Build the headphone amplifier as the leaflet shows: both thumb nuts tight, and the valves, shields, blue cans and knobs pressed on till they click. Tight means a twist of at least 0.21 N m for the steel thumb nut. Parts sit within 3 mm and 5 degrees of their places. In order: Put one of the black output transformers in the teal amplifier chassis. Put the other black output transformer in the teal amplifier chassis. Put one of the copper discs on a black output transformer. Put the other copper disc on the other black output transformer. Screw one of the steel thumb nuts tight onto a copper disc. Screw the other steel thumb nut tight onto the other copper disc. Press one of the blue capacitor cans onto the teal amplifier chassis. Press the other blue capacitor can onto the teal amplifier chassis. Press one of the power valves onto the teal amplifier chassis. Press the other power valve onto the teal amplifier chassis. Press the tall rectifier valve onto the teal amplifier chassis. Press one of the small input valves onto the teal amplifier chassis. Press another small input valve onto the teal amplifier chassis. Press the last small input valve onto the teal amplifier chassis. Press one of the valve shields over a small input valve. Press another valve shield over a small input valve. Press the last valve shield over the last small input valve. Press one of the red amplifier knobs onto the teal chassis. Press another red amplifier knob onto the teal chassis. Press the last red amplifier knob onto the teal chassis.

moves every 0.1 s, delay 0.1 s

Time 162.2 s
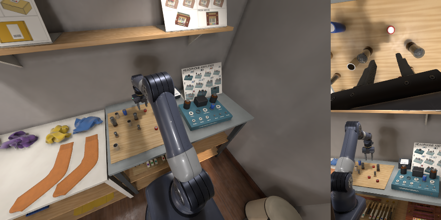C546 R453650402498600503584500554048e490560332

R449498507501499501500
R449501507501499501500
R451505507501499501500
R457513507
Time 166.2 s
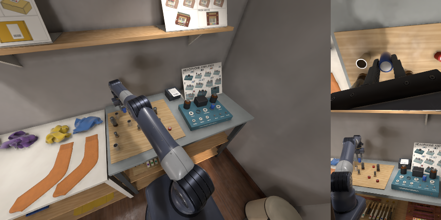C546 R420657407497600505583500556029e473585337

R527456491500501500500
R538465489
R546475488499501500500
R551486487499501500500
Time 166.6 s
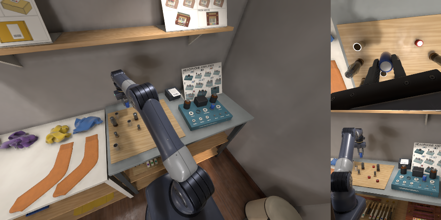C546 R435642403497600505583500555029e483564331

R553495487
R555500489500501500500
R554502493
R555502496500501499500
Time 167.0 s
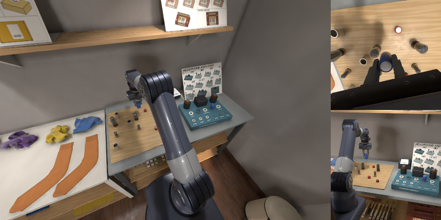C546 R458641398496600505584501554029e496551326

R555501497
R554501498500501499500
R555502500500502500500
R555502501
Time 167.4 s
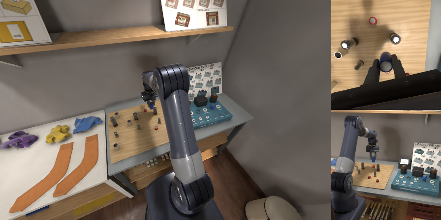C546 R482642398497600505585500553029e507545323

R555502502
R554502502500501499500
R555502503
R554502503
